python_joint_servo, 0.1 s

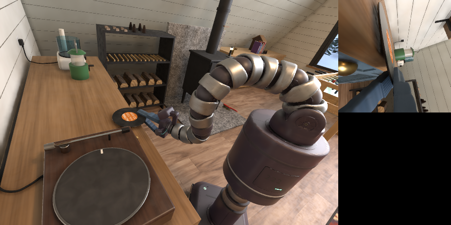R joints 107 29 -27 29 55 -34 111, -65 -657 9, -26 -96 0, -1 0 100, 2. Torso joints 176. Camera 618 -400 519, -83 -12 -55, -25 96 16
arm.servo_j([1.871, 0.509, -0.478, 0.500, 0.955, -0.596, 1.929])
arm.gripper.move(0.002)
torso.move(0.176)

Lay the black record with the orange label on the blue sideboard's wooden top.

arm.servo_j([1.879, 0.513, -0.475, 0.498, 0.944, -0.599, 1.918])
arm.gripper.move(0.000)
